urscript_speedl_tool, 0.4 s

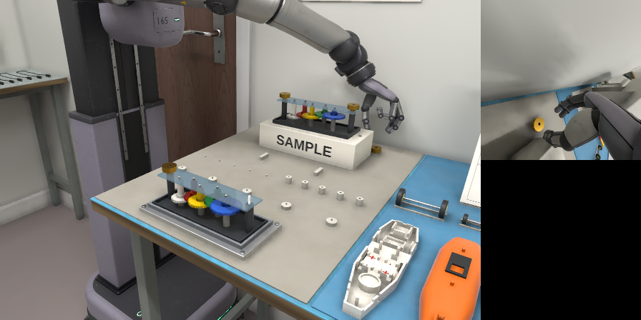R 320 280 831, -3 99 -14, 98 0 -20, 33, tips 13 16 104, 20 62 105, 5 62 105, -9 34 55. Base. Camera 342, 0 40 92, 100 0 0

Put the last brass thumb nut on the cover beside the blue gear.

speedl(in_tool([0.003, 0.000, 0.016, 0.00, 0.00, 0.00]), a=5)
rq_move(151)
set_thumb([0.000, 0.000, 0.000])
set_index([0.000, 0.000, 0.000])
set_middle([0.000, 0.000, 0.000])
set_ring([0.000, 0.000, 0.000])
set_base([0.000, 0.000, 0.000])
